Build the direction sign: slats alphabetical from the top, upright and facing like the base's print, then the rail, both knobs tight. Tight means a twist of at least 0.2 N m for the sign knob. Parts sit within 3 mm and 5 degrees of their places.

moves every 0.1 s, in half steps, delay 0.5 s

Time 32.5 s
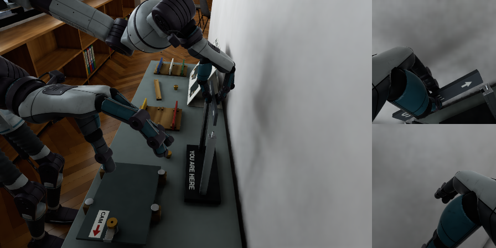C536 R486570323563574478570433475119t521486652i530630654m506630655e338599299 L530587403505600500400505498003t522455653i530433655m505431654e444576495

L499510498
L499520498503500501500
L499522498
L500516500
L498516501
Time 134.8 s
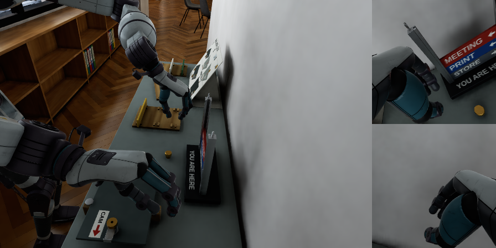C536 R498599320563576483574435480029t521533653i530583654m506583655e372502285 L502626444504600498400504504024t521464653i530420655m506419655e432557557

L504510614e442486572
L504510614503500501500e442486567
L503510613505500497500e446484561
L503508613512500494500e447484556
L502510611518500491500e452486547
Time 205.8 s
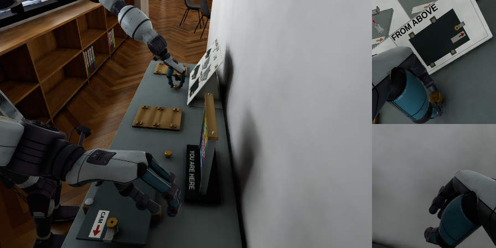C536 R498599320562576483574435480029t521533653i530583654m506583655e373502285 L500661569500600501400500504009t521464653i523423655m509446589e383545609

L500456500
L504424494m500499497
L504408480e488456511
L510406453e504458503
L515418427e520468495
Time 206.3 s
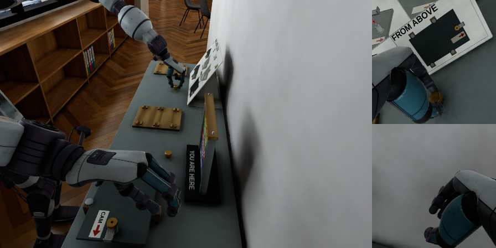C536 R498599320562576483574435480029t521533653i530583654m506583655e373502285 L499660569500600501400500504010t521464653i523423655m509446583e383545609

L520438407e537482484
L524446401e546486477
L526446397e551486472
L522452397e555488468
L521452395e556486465
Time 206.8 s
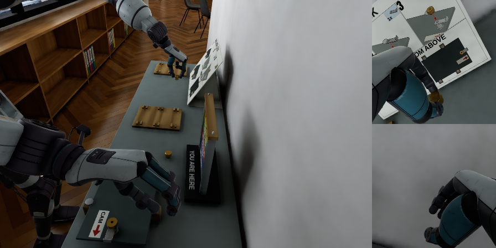C536 R498599320562576483574435480029t521533653i530583654m506583655e373502285 L501638560500600501400500504010t521464653i523423655m509445579e382536611

L524448396e559484461
L524450396e560484459
L522452397e560484454
L525448398e560480450
L524450396e561480447
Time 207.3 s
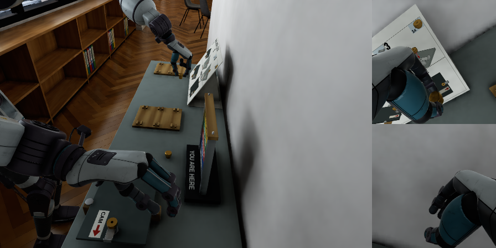C536 R498599320562576483574435480029t521533653i530583654m506583655e373502285 L507625534500600501400500504010t521464653i523423655m509445579e395533604

L522454397e561482443
L522450397e560480441
L524444396e557476435
L522454397e557480431
L524450396e555478427
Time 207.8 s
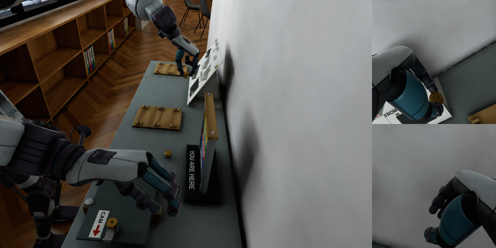C536 R498599320562576483574435480029t521533653i530583654m506583655e373502285 L513612508500600500400500504010t521464653i523423655m509445579e410528591

L524450396e554476426
L522452397e551476423
L523450399e547476420
L524446396e543476416
L522452397e541480412
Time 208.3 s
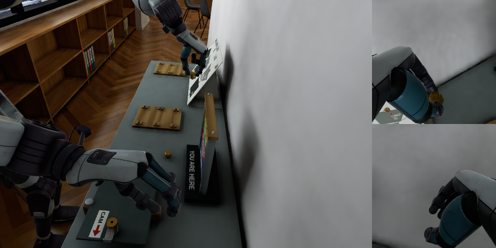C536 R498599320562576483574435480029t521533653i530583654m506583655e373502285 L519600481500600500400500504010t521464653i523423655m509445579e425523575

L521466395e538486411
L521482400e535494410
L518500417e529502425
L516506438
L509514460
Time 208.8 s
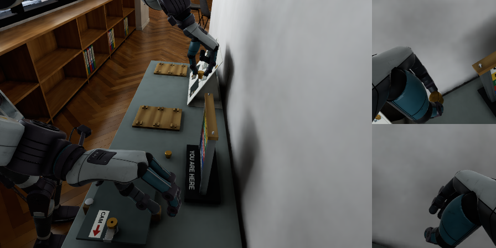C536 R498599320562576483574435480029t521533653i530583654m506583655e372502285 L525587454499600500400499504010t521464653i523423655m509445579e437517554

L506508472
L504504487
L500504496499498498500
hold
hold
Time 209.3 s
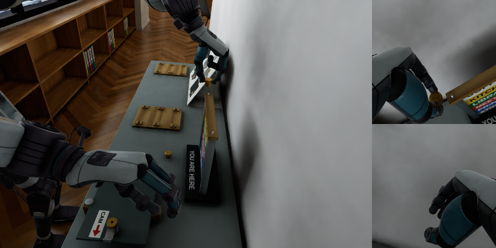C536 R498600319562576483574435480029t521533653i530583654m506583655e373502285 L529586435499600500400499504010t521464653i523423655m509445579e444517536

L500500500
L501502497
L501504493
L500506491
L502506490
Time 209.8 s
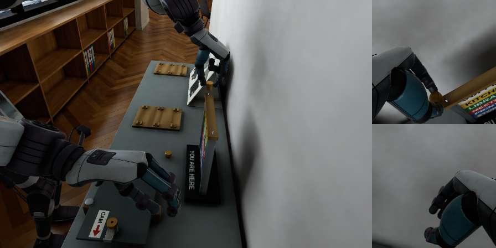C536 R498599320562576483574435480029t521533653i530583654m506583655e373502285 L530587433500600500400500503010t521464653i523423655m509445579e445518534

L501506493
L501506493
L501508497
L500510500
L501510502
L500508500
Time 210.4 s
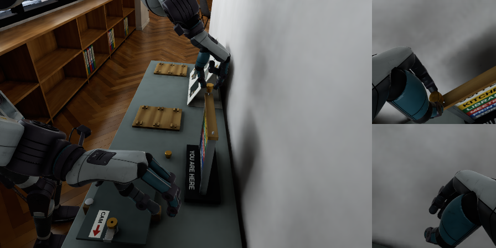C536 R498599319562576483574435480029t521533653i530583654m506583655e373502285 L530589431500600500400500503010t521464653i523423655m509445579e445519532

hold
hold
L500500500
hold
hold
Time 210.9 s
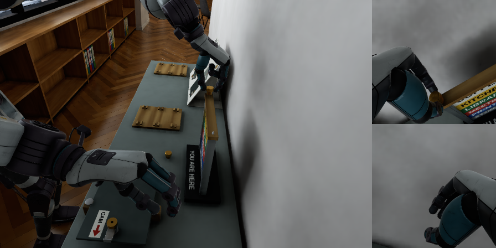C536 R498599320562576483574435480029t521533653i530583654m506583655e373502285 L530590430500600500400500503010t521464653i523423655m509445579e445520532

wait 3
Lt501494499i501506499m500500501
Lt500503500i500497500m500500503
Lt500505500i500495500m500500504
hold
Li500498500m500500503
hold
Lt500499500i500501500m500500502
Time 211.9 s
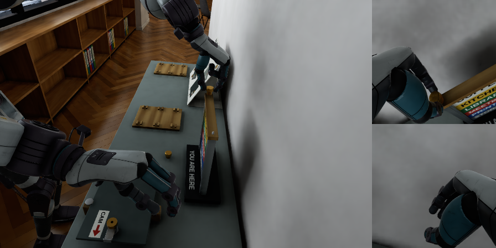C536 R498599320562576483574435480029t521533653i530583654m506583655e373502285 L530590430500600500400500503010t521464653i523423656m509445580e445520532

Lt500496500i500504500m500500502
Lt501491499i501509499
Lt501487498i501512498
Lt499489498i502512497m500500501
Lt498490498
Lt497489498i504511497
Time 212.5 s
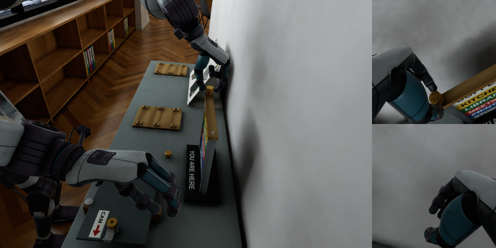C536 R498599320562576483574435480029t521533653i530583654m506583655e373502285 L530591430500600500400500503016t521469653i523419656m509445585e445520532

Lt496489498i505511497
Lt495487498i505512497m500500501
Lt496486498i505513497
Lt496486498i504514497
Lt498486498i503514497
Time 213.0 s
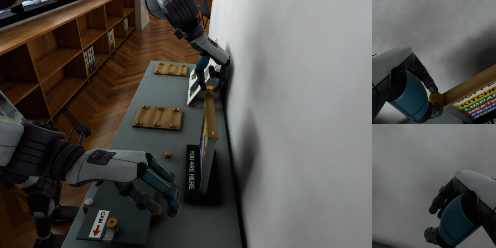C536 R498599320562576483574435480029t521533653i530583654m506583655e373502285 L530590430500600500400500503010t521464653i524423656m509445587e445520532

Lt500486499i500514497
Lt497497500i503503500
Lt496500500i504500500
Lt495502499i504498499
Lt499504500i500496499
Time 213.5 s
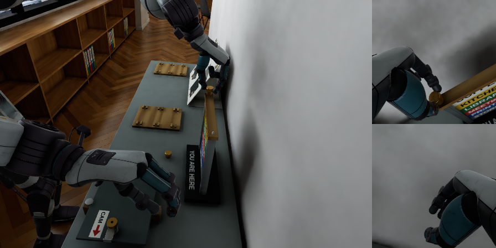C536 R498599319562576483574435480029t521533653i530583654m506583655e373502285 L530590430500600500400500503003t509459653i535427656m509445588e445520532

Lt507508500i494492500
Lt514510500i487491500
Lt516508500i485493500
Lt511502500i490499500
Lt506495499i496506499
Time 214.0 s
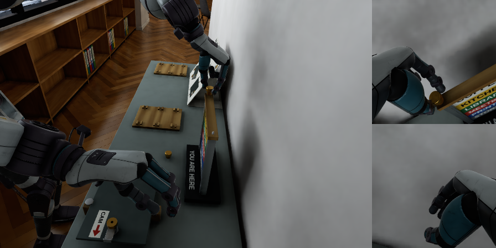C536 R498599320562576483574435480029t521533653i530583654m506583655e373502285 L530591431500600500400500503001t502458653i541429655m509445588e445521532

Lt503489498i500511498
Lt502488498i501512498
Lt499489498
Lt498489498i503511497
Lt496489498i504511497
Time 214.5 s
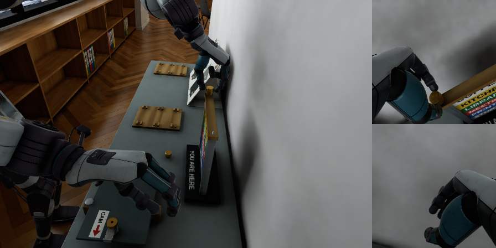C536 R498599320562576483574435480029t521533653i530583654m506583655e373502285 L530590430500600500400500503014t520467653i524420655m509445588e445520532

Lt495488498i505512497
Lt496487498i505512497
Lt497486498i505513497
Lt498485498i504514497
Lt499486499
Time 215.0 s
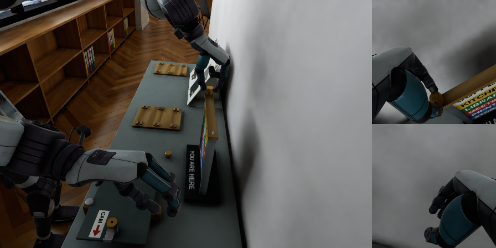C536 R498599320562576483574435480029t521533653i530583654m506583655e373502285 L530590430500600500400500503010t519464653i525423656m509445588e445520532

Lt501487499i499513497
Lt496499500i503501500
Lt495502500i504498500
Lt497503500i502496500
Lt504507500i497493500
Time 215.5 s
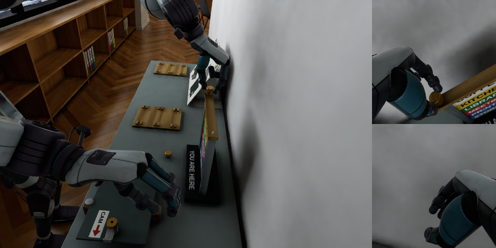C536 R498599320562576483574435480029t521533653i530583654m506583655e373502285 L530590430500600500400500503002t509459653i536428656m509445588e445520532

Lt511509500i489491500
Lt516509500i485492500
Lt513505499i488496499
Lt508498499i494503499
Lt503491498i498509498
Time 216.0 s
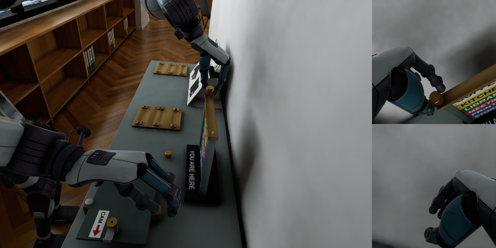C536 R498599320562576483574435480029t521533653i530583654m506583655e373502285 L530591430500600500400500503002t502459654i541428656m509445588e445521532

Lt502488498i500512498
Lt499489498i501511498
Lt498490498i502511498
Lt497489498i504511497
Lt496488498i505512497
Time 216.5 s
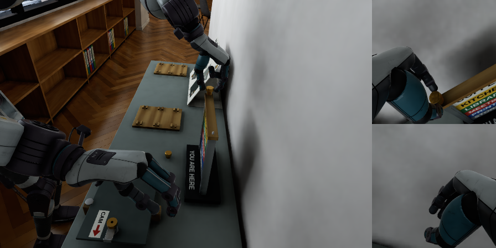C536 R498599320562576483574435480029t521533653i530583654m506583655e373502285 L530590430500600500400500503012t521466653i524421655m509445588e445520532

Lt495487498i506512497
Lt496486498i506513497
Lt497485498i504514497
Lt499486499i502514497
Lt501487499i500513497
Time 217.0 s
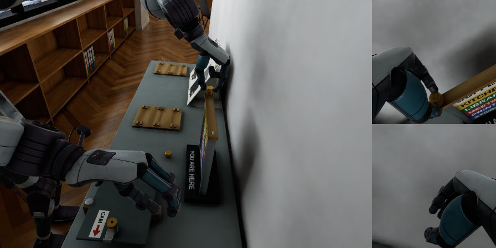C536 R498599319562576483574435480029t521533653i530583654m506583655e373502285 L530590430500600500400500503009t518464653i527423656m509445588e445520532

Lt496497500i503502500
L501504502t495501500i504499500
Li504498500
Lt501505500i499495500
Lt508508500i492492500
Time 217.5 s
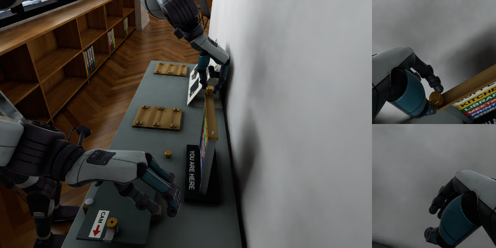C536 R498599319562576483574435480029t521533653i530583654m506583655e373502285 L530590430500600500400500503000t507457654i537430656m509445588e445520532

Lt515510500i486491500
Lt515508500i486493500
Lt510501499i491500499
Lt505493498i496507498
Lt503488498i500512498
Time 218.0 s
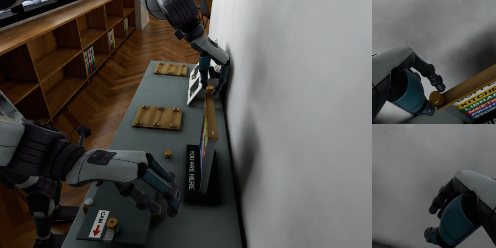C536 R498599320562576483574435480029t521533653i530583654m506583655e373502285 L530591431500600500400500503006t506461654i538425656m509445588e445521532

Lt499489498i501512498
Li502511498
Lt497490498i503511497
Lt497489498i505511497
Lt496488498i506512497
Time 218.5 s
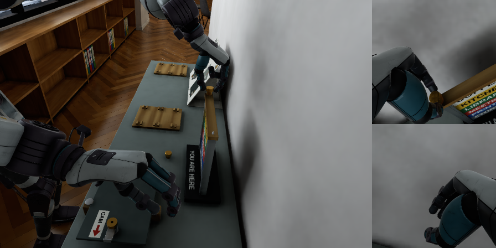C536 R498599320562576483574435480029t521533653i530583654m506583655e373502285 L530591430500600500400500503010t521464653i524422655m509445588e445521532

Lt496487498i506513497
Lt496486498i504513497
Lt498486499i502514497
Lt499486499i500514497
Lt496497500i503504500
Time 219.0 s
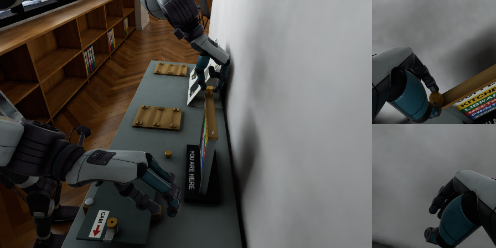C536 R498599319562576483574435480029t521533653i530583654m506583655e373502285 L530590430500600500400500503009t517463653i528423656m509445588e445520532

Lt496500500i504501500
Lt496502500i505498499
Lt499504500i501496499
Lt505507500i495493500
Lt513509500i488491500
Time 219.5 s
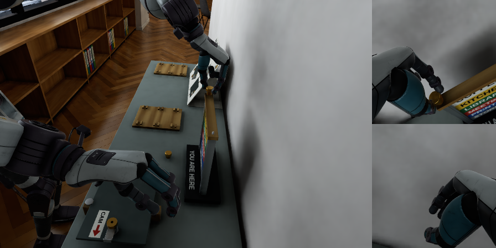C536 R498599319562576483574435480029t521533653i530583654m506583655e373502285 L530590430500600500400500503000t506457654i538430656m509445588e445520532

Lt516508500i485493500
Lt512504500i488497500
Lt506497499i494504499
Lt503490498i499510498
Lt502488498i501512498
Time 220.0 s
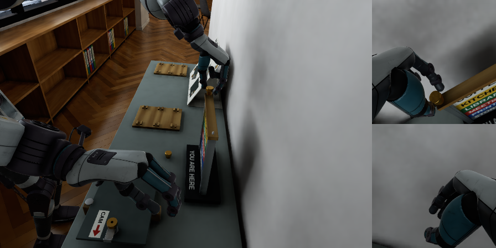C536 R498599320562576483574435480029t521533653i530583654m506583655e373502285 L530591431500600500400500503007t506462654i538424656m509445588e445521532

Lt499489498i502511498
Lt498490498i503511498
Lt497489498i504511497
Lt496488498i505512497
Lt495487498i505513497
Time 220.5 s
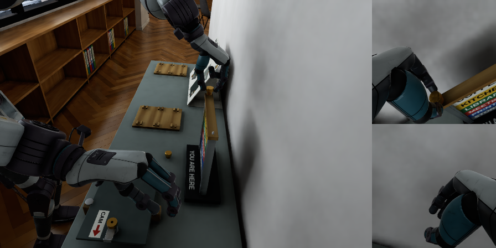C536 R498599320562576483574435480029t521533653i530583654m506583655e373502285 L530591430500600500400500503010t521464653i524422655m509445588e445521532

Lt496486498i505513497
Lt498486498i504514497
Lt500486499i502514497
Lt501487499
Lt496498500i502502500
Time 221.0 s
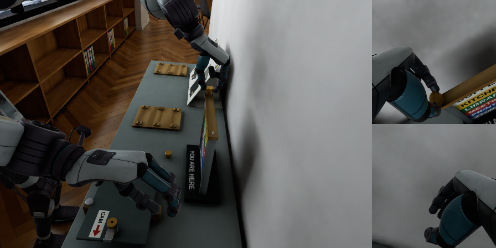C536 R498599319562576483574435480029t521533653i530583654m506583655e373502285 L530590430500600500400500503007t514462654i530424656m509445588e445520532

Lt495502500i504499500
Lt496504500i503497500
Lt502507500i498494500
L500500500t510509500i491491500
Lt516509500i486491500
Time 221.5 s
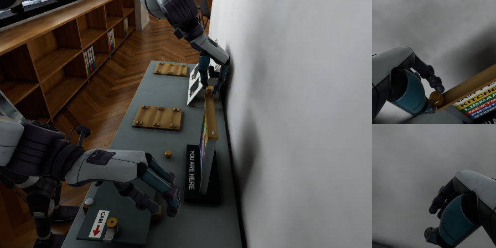C536 R498599320562576483574435480029t521533653i530583654m506583655e373502285 L530590430500600500400500503000t506456654i538430656m509445588e445520532

Lt515505499i487495499
Lt509499499i492502499
Lt504492498i497509498
Lt502489498i500512498
Lt499489498i501512498
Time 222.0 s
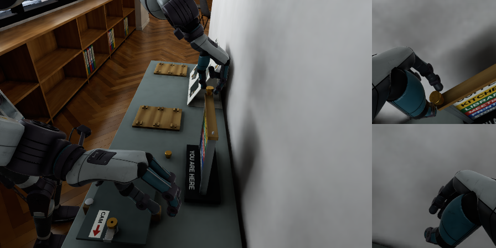C536 R498599320562576483574435480029t521533653i530583654m506583655e373502285 L530591431500600500400500503012t513466654i532420656m509445588e445521532

Li502511498
Lt497489498i504511497
Lt496489498i505511497
Lt495488498i505512497
Lt496487498i505513497
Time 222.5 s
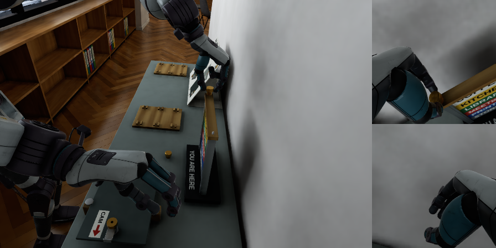C536 R498599320562576483574435480029t521533653i530583654m506583655e373502285 L530591430500600500400500503010t521464653i524423655m509445588e445521532

Lt496486499i504514497
Lt498485499i503514497
Lt500486499i501514497
Lt497497500i503503500
Lt496501500i504500500
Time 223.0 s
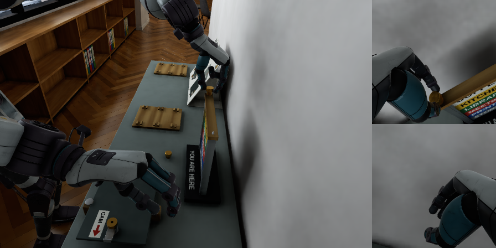C536 R498599319562576483574435480029t521533653i530583654m506583655e373502285 L530591430500600500400500503007t513462653i531424656m509445588e445521532

Lt496502499i504498499
Lt499505499i500496499
Lt506508500i493492500
Lt514510500i487491500
Lt516508500i485493500
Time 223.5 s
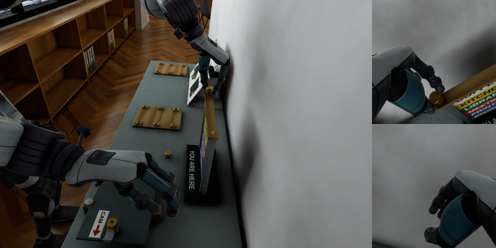C536 R498599320562576483574435480029t521533653i530583654m506583655e373502285 L530590430500600500400500503000t505457654i539430656m509445588e445520532

Lt511502500i490499500
Lt506495499i496506499
Lt503489498i500511498
Lt502488498i501512498
Lt499489499
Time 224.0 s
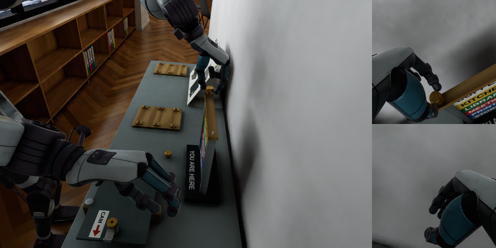C536 R498599320562576483574435480029t521533653i530583654m506583655e373502285 L530591430500600500400500503014t516467653i528419655m509445588e445521532

Lt498489498i503511497
Lt496489498i504511497
Lt495488498i505512497
Lt495487498i505513497
Lt496486498i505514497
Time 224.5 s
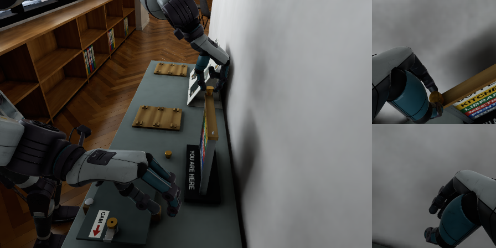C536 R498599320562576483574435480029t521533653i530583654m506583655e373502285 L530591430500600500400500503010t521464653i524423656m509445588e445521532

Lt498486498i504514497
Lt500486499i502514497
hold
Lt496499500i503501500
Lt495502500i504498500
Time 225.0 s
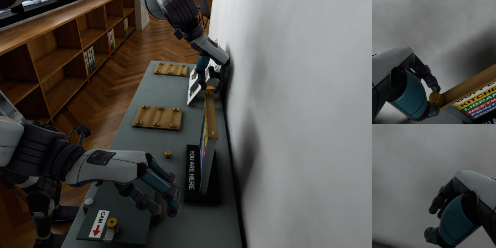C536 R498599319562576483574435480029t521533653i530583654m506583655e373502285 L530591430500600500400500503006t512461654i531425656m509445588e445521532

Lt497504500i503497500
Lt504507500i497493500
Lt511509500i489491500
Lt516509499i485492499
Lt513505499i487496499
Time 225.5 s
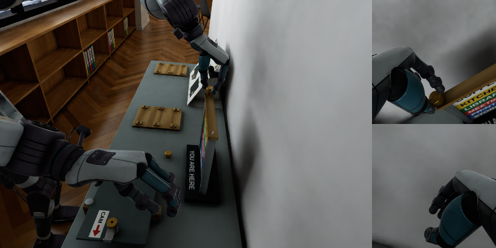C536 R498599319562576483574435480029t521533653i530583654m506583655e373502285 L530590430500600500400500503000t505457654i539430656m509445588e445520532

Lt508498499i493503499
Lt503491499i498509499
Lt502488498i501512498
Lt499490498i502511498
Lt498490498
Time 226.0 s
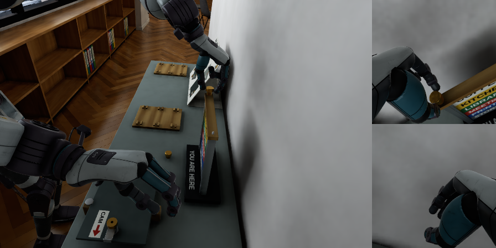C536 R498599320562576483574435480029t521533653i530583654m506583655e373502285 L530591430500600500400500503015t519468653i526419655m509445588e445521532

Lt497489498i504511497
Lt496488498i505512497
Lt495487498i505513497
Lt496486498i505513497
Lt497486499i504514497
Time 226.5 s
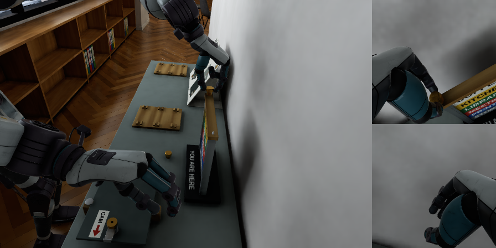C536 R498599320562576483574435480029t521533653i530583654m506583655e373502285 L530591430500600500400500503010t521464653i524423656m509445588e445521532

Lt499486499i502514497
Lt501487499i500513497
Lt497498500i503502500
Lt495501500i504499500
Lt496502500
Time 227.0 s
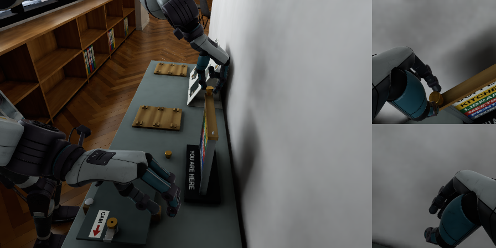C536 R498599319562576483574435480029t521533653i530583654m506583655e373502285 L530590430500600500400500503005t511460653i533426656m509445588e445521532

Lt500505499i499495499
Lt508508499i492492499
Lt515510500i487491500
Lt515508500i486493500
Lt510501500i491500500
